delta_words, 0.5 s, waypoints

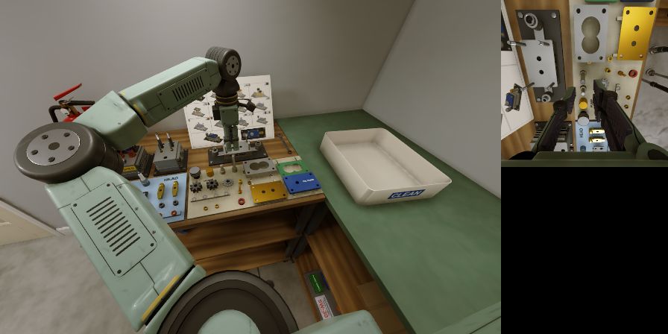R -67 356 484, 1 100 -1, 21 -1 -98, 30. Camera 511, 0 70 71, 100 0 0

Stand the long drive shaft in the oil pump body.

R right 2 down 62 away 5 tipleft 1
